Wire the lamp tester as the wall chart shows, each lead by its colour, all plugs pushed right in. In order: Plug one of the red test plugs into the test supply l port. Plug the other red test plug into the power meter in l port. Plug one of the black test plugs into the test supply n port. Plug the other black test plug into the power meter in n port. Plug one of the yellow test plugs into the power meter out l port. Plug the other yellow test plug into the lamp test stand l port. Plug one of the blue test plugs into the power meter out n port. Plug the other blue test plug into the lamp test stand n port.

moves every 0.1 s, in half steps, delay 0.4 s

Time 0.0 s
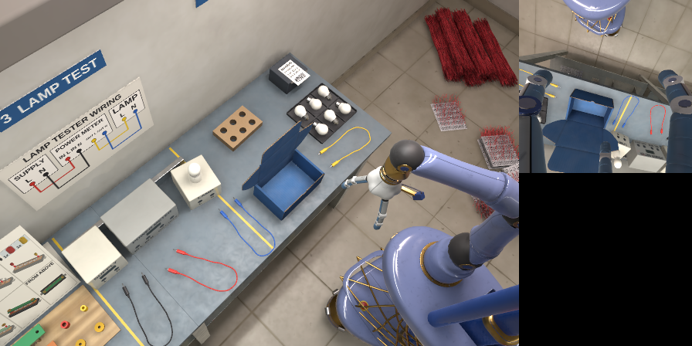C564 R597766362501600500416501445142t500418647i571541647m429541647e673722340

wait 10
B500502500
B501507500
B503513500
B505520500
B506526500
B507532499
B508537499
B509542500
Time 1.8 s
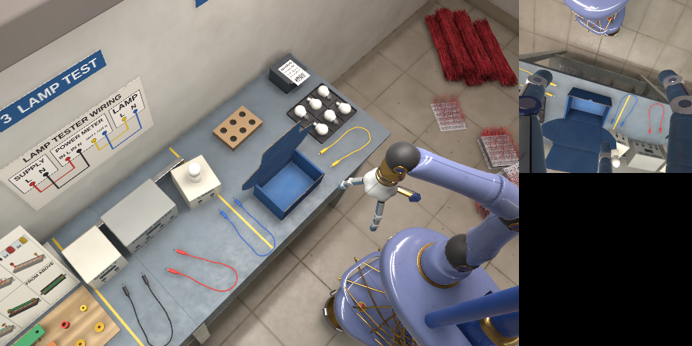C564 R591765360501600500416501445142t500418647i571541647m429541647e668722338

B510546500
B511550499
B511553499
B511555500
B512556500
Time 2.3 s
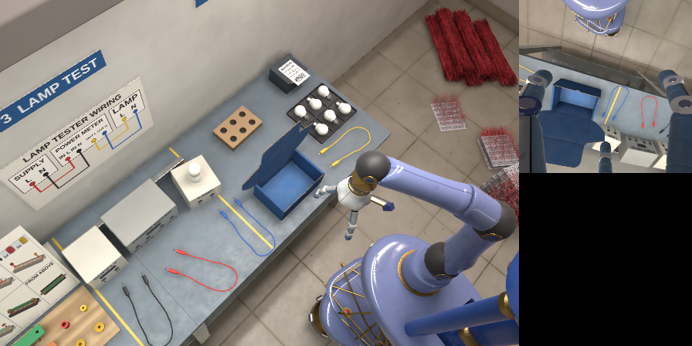C564 R572765353501600500416501445142t500418647i571541647m429541647e647722330

B513556499
B512555499
B511554500
B511552500
B511549499
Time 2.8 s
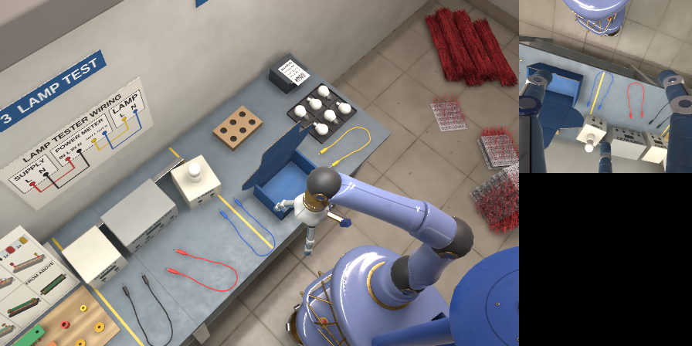C564 R542766342501600500416501445142t500418647i571541647m429541647e618722319

B510546499
B509541500
B508536500
B506530500
B505524499
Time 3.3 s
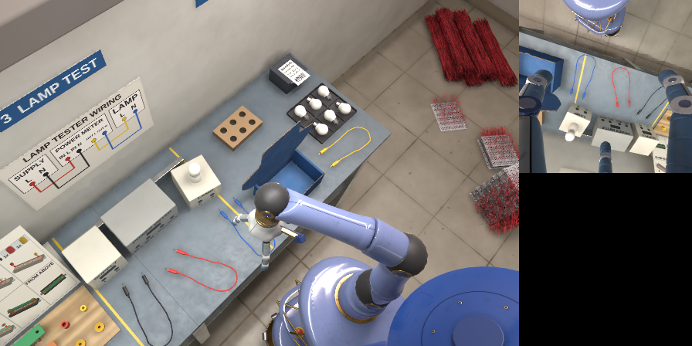C564 R515766332501600500416501446142t500418647i571541647m429541647e591722309

B504518499
B503512500
hold
hold
hold
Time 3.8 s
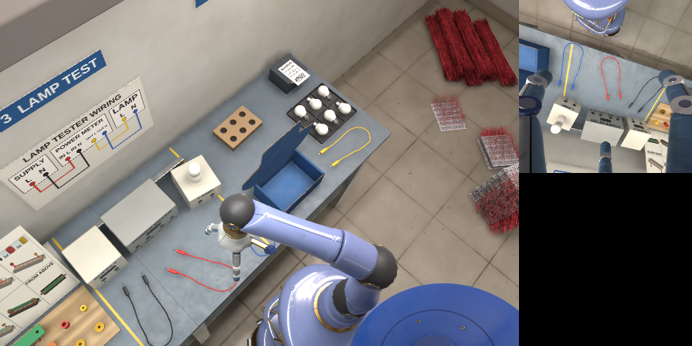C564 R500766326501600500416501446142t500418647i571541647m429541647e576722303

hold
R491520499498504499500t500502500i498499500m502499500
R482542498496512500500t500508500i493496500m507496500
R471560498492530502500t500512500i490494500m510494500
R468572498486548503500t500511500i491495500m509495500
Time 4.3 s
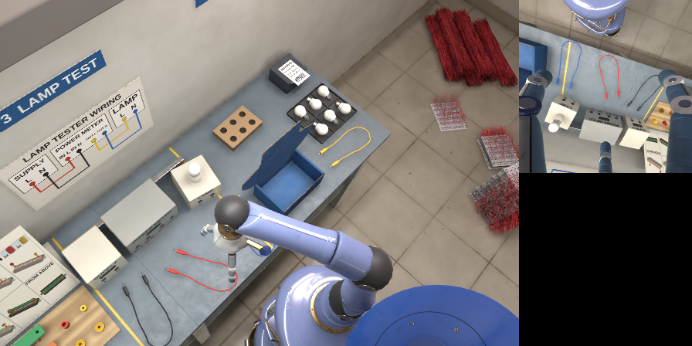C564 R499766326501600500416501446142t500418647i571541647m429541647e575722303

R467576500482558505500t500508500i491495500m509495500
R467576500481562507500t500506500i491495500m509495500
R468572498482564510500t500505500i491495500m509495500
R471570498482566513500t500506500i491495500m509495500
R473566497483564515500t500507500i491495500m509495500
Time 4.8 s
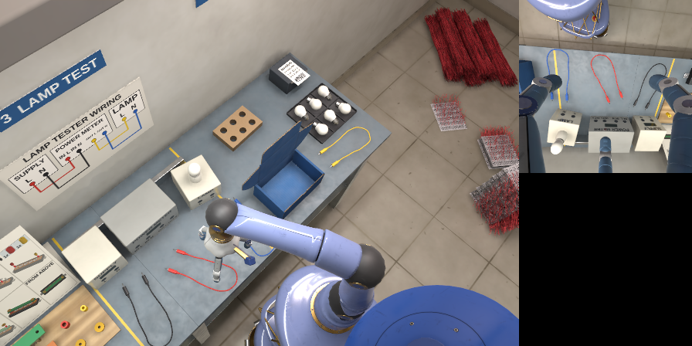C564 R492783325498600490403496477119t500432647i558534647m442534647e570723305

R473566497486564517500t500507500i491494500m509494500
R472566499488564519500t500508500i490494499m510494499
R473566497490566520500t500508500i490494495m510494495
R473568497493566519500t500508499i489494490m511494490
R473568494496564521500t500508499i489494487m511494487
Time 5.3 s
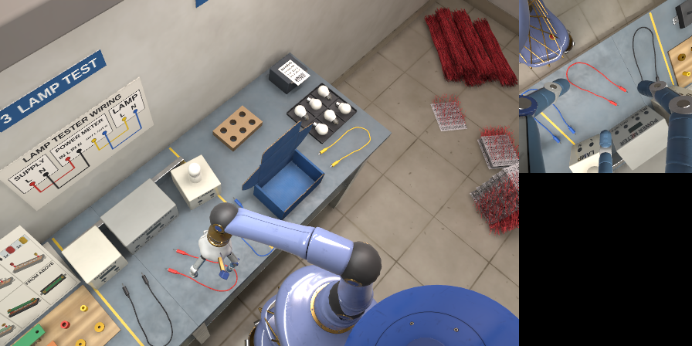C564 R483803324478596482409486538091t500443647i545526647m455526647e570723306

R470572495498564522500t500510495i490495491m510495491
R470574495501564520500t500511491i491495495m509495495
R472568496503556518500t500512488i491495499m509495499
R473562494504546517500t500512491i495497500m505497500
R474556495503536514500t500509495i496497500m504497500
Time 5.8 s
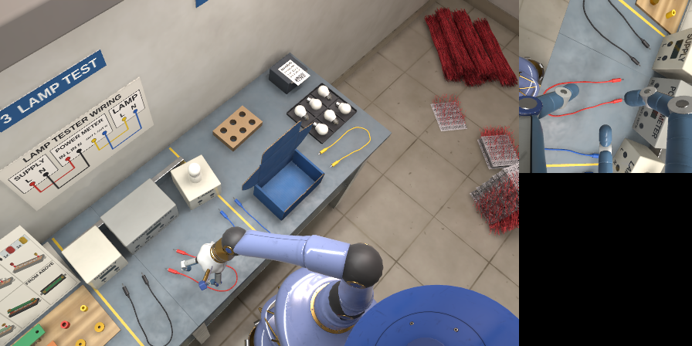C564 R474822323454589497451478584055t500456645i527516634m473516634e569723305

R473548497503522509500t500507498
R479536503504512505500t500505500
R489518502t500504500
Rt500504500
hold
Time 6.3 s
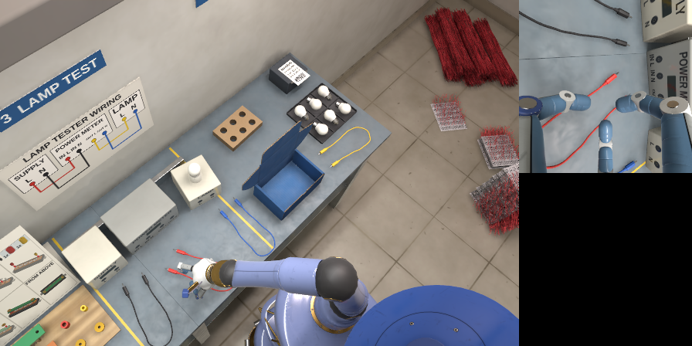C564 R466840323447582519491472596030t500474633i518511633m481510633e553727296

hold
B498501500
B490504500
R501500498 B479508500
B470512500
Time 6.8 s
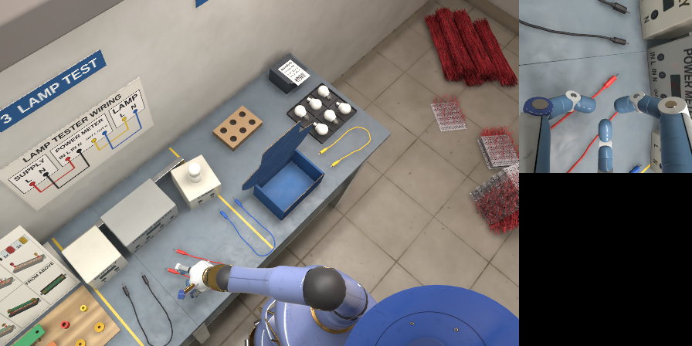C564 R465841323447582521493471595026t500479633i518510633m482510633e550729293

B464514500
B463514500
B465513500
B471511500
B480508500
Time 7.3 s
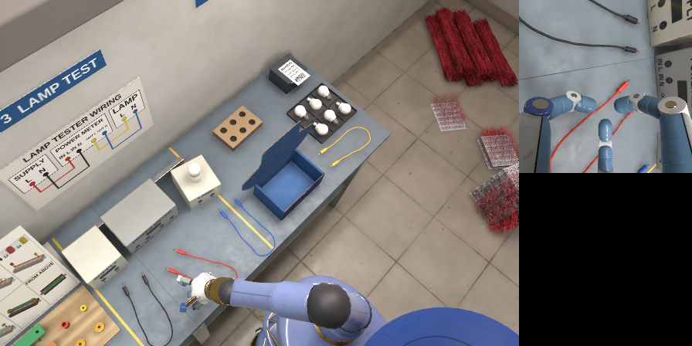C564 R468841310447582521493471595026t500479633i518510633m482510633e553729280

hold
hold
hold
hold
R513498513
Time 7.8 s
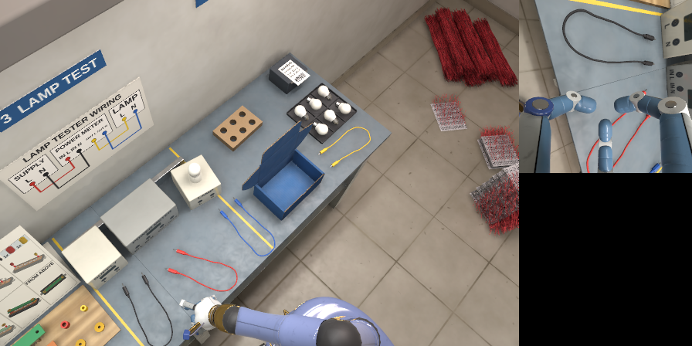C564 R471841296446582521493471595026t500479633i518510633m482510633e556729266

R527496529
R539494539500502500500
R550494548500506500500
R559492559500508500500
R567492566500508500500
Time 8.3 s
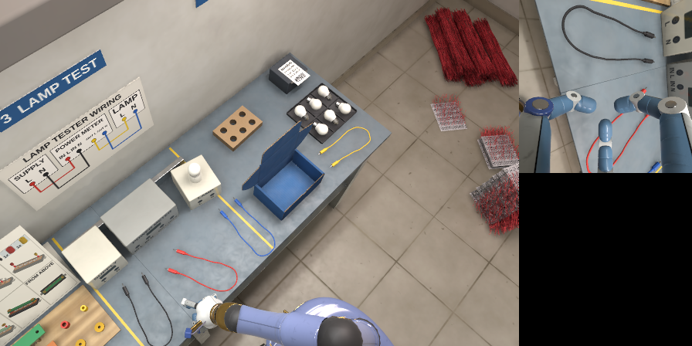C564 R473841299446582521493471595026t500479633i518510633m482510633e558728269

R567494566500508500500
R561494565500508500500
R554498561501506498500
R547502556499506497500
R535508546
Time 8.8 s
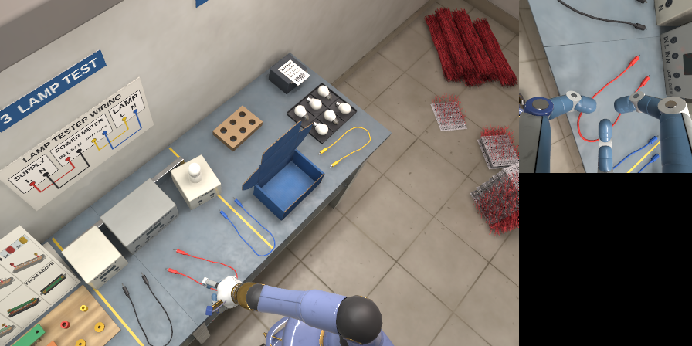C564 R490839316447581524499471596026t500479633i518510633m482510633e569724279

R520514536500502500500
R507512519
R503504507
hold
hold
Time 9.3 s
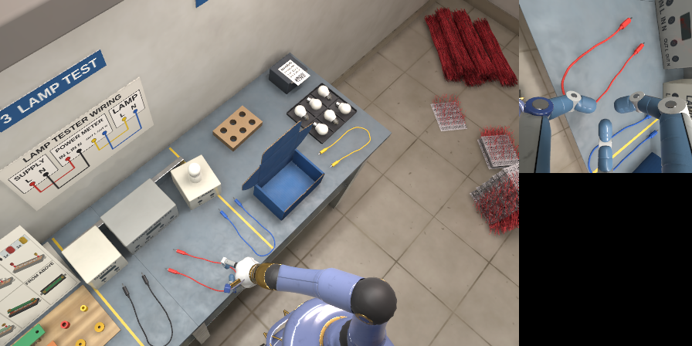C564 R500841329449582526502471596026t500479633i518510633m482510633e575724288

hold
R500500500 B504506500
B513517500
B521528500
B527537500
B531542500
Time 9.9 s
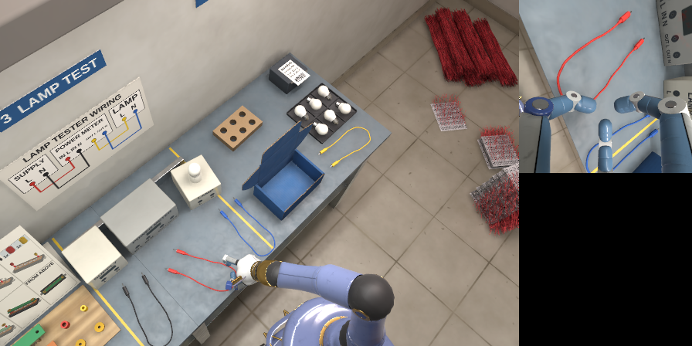C564 R501841330449582526503471596026t500479633i518510633m482510633e573724288

R497500501 B532542500
B529539500
B523532500
B516521500
B507509500
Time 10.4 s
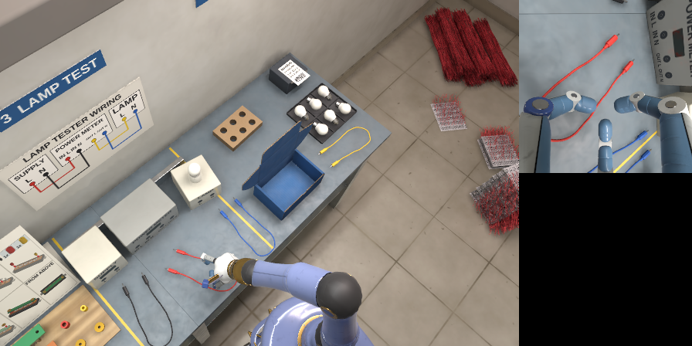C564 R477841331449582526503471596026t500479633i518510633m482510633e548724290

hold
hold
hold
hold
hold
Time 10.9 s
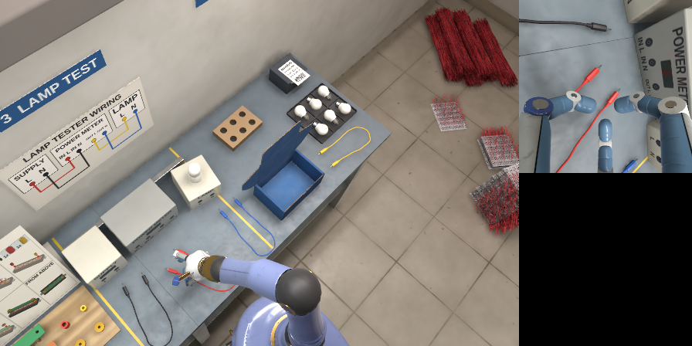C564 R462841333449582526503471596026t500479633i518510633m482510633e536724291

R492496509
R486494517500502500500
R490496512500510500500
R495500504500520500500
R497498501500524500500
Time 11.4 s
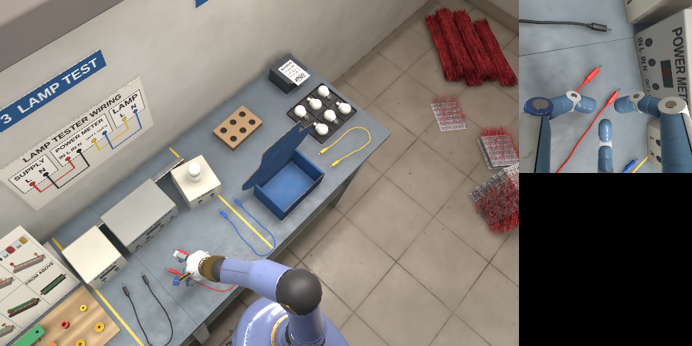C564 R462841333449582526503471596026t500479633i518510633m482510633e536724292

R496498502500524500500
R498498503500526500500
R496500502500530500500
R496500502500534500500
R494500501501538498500
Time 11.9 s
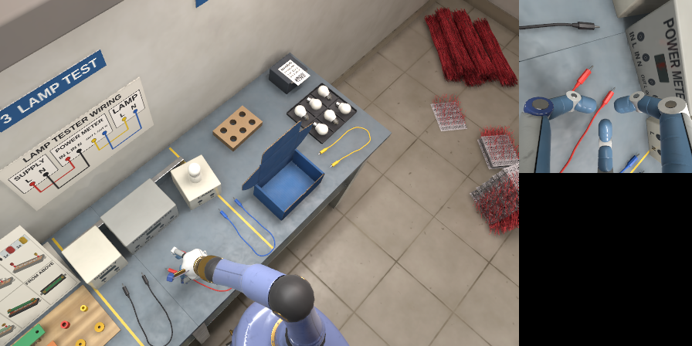C564 R460840335453582533517472594026t500479633i518510633m482510633e530725284

R494498501503546499500
R492498502503550499500
R492498502503552499500
R493500503500552500500
R493500500500550500500
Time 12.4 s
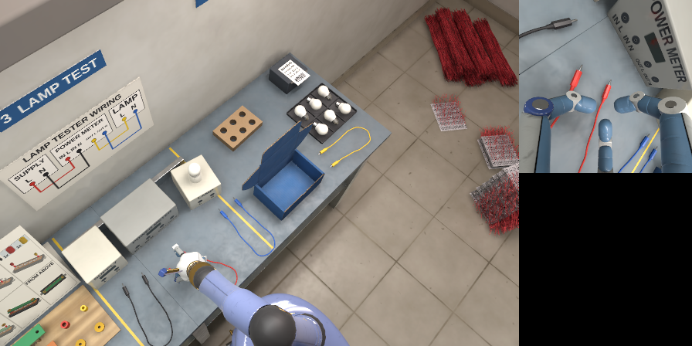C564 R460840336469582547550472582026t500479633i518510633m482510633e517730264

R494500501501550498500
R494500501501550498500
R495500504500550500500
R496500507500552500500
R495500504500552500500
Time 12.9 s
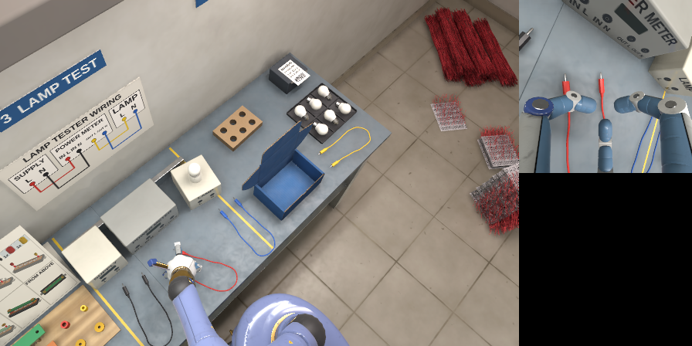C564 R459840337495582557583472548026t500479633i518510633m482510633e500750241

R495500504498550499500
R496500507498550499500
R496500507500550500500
R496498507500550500500e461546539
R496498507498550499500e463544547
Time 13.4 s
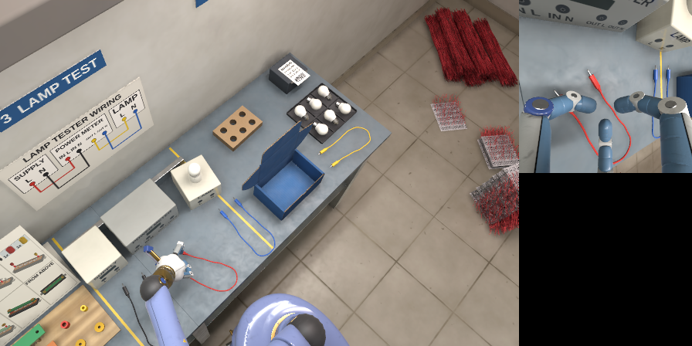C564 R458839338523582553596472503026t500479633i518510633m482510633e486768239

R496500507498550499500
R497500508500552500500
R497498508499552502500
R497498508497550501500
R497498508497550501500
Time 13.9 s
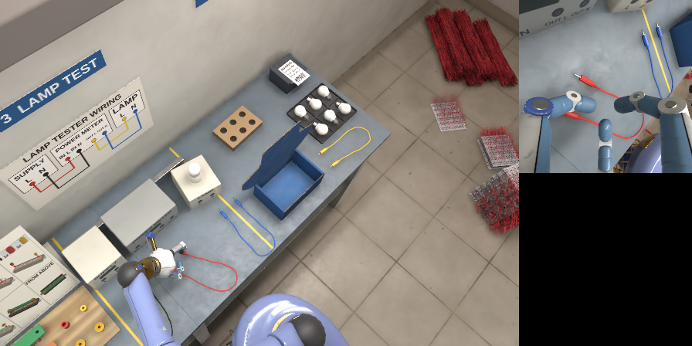C564 R457839338543582538588471462026t500479633i518510633m482510633e476780250

R495498511499556502500e482532576
R493498515499552502500e479562577
R488496519498528499500e488556559
R488496516e495532537
R495498508e498510518
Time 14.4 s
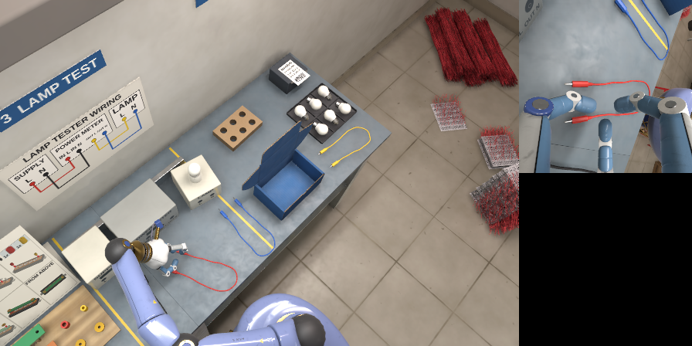C564 R456839339556582513559472424026t500479633i518510633m482510633e470786269

Re498500506
hold
hold
R504504486499488502500
R509506470499474502500
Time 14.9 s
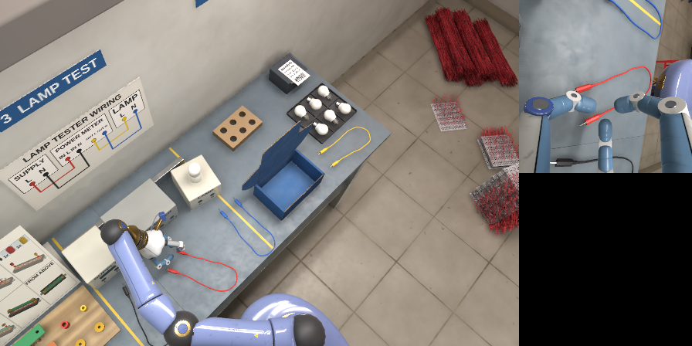C564 R454838342558582502543471415026t500479633i518510633m482510633e468794278

R508504469502456501500
R505502482503442499500e511506405
R504500486501436498500e517504406
R503500488501434498500e525498405
R505500489502432501500e530492408
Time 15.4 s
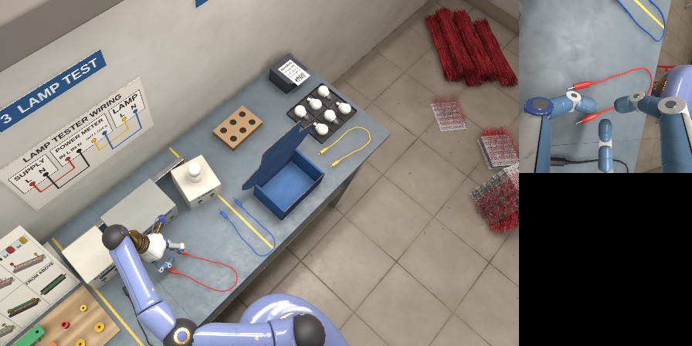C564 R455839339556582509555471422026t500479633i518510633m482510633e469794266

R505500489502432501500
R505500489503434499500
R505500489503434499500
R506500490503432499500
R505500492502432501500
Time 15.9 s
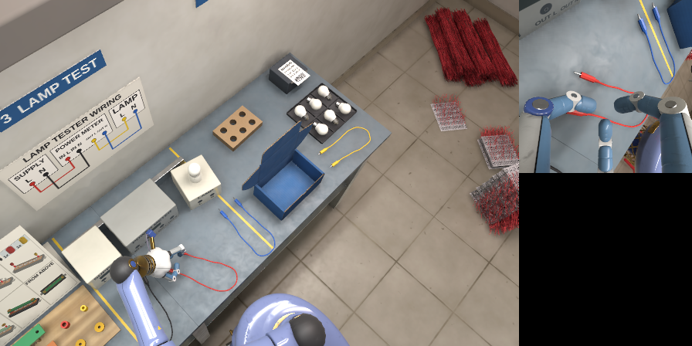C564 R456840336540583540590472468026t500479633i518510633m482510633e476792241

R505500492502434501500
R507500493502434501500e551422480
R507500493502434501500e554402504
R507500493503434499500e560374536
R508500495501436498500
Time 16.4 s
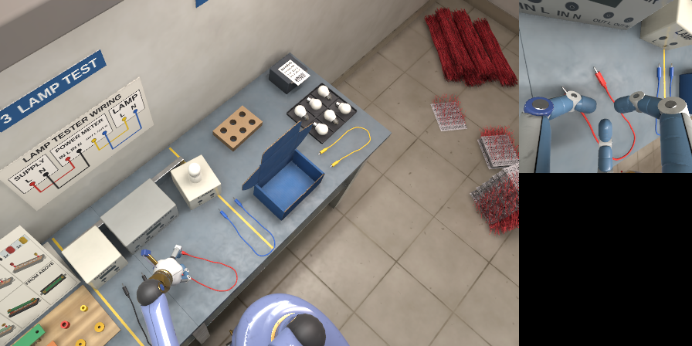C564 R457840334508582556592472528026t500479633i518510633m482510633e489778226

R508502495500438500500
R507504497500446500500
R507498497500454500500e572410632
R505496496500456500500
R503498495500448500500
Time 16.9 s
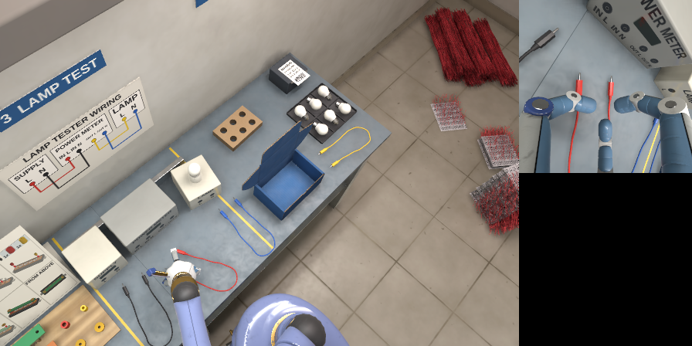C564 R457841332473582551558472577026t500479633i518510633m482510633e507743243

R503500495502440501500
R506502487502448501500
R509504475500462500500
R507504478500480500500
hold
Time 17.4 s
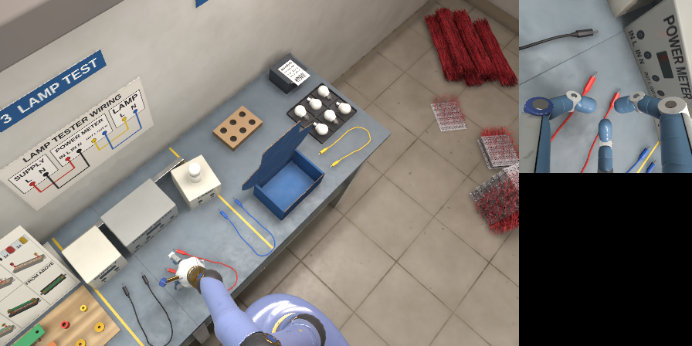C564 R458841330453582532515472595026t500479633i518510633m482510633e514732260

R500500500500498500500
hold
hold
R490518505500498500500
R478540512500496500500
